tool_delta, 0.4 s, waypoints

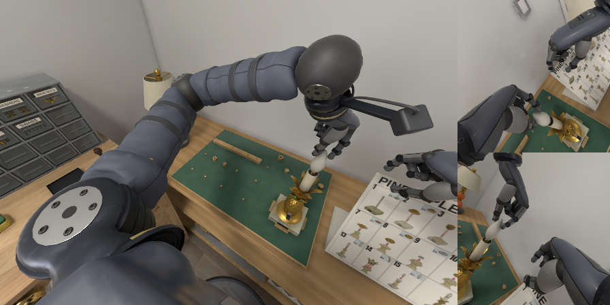R 357 284 205, -4 87 49, -7 -49 87, 17, tips 15 25 125, 15 69 125, 6 43 74, -10 40 66, -21 39 59. L 223 266 263, 1 100 1, -85 1 -52, 0, tips 2 -36 125, 28 -56 126, 7 -44 71, -10 -41 65, -21 -40 58. Base. Camera 613, 0 71 71, 100 0 0

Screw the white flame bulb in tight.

R500500500t500500500i500500500m500500499r500500500l500500500 L500500501500500500512t514509500i487490500m500500499r500500500l500500500
